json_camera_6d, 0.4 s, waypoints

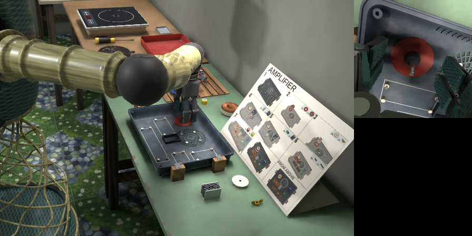R 28 -19 1438, -8 82 56, 37 55 -75, 78. Base. Camera 822, 8 -83 -55
{"arm": {"position": [0.028, -0.019, 1.438], "rotation": [0.924, -0.145, 0.354, 0.373, 0.547, -0.750], "gripper": 0.078}, "base": [0.000, 0.000, 0.000]}

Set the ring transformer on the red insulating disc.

{"arm": {"position": [0.100, -0.070, 1.441], "rotation": [0.924, -0.144, 0.354, 0.373, 0.546, -0.750], "gripper": 0.078}, "base": [0.000, 0.000, 0.000]}
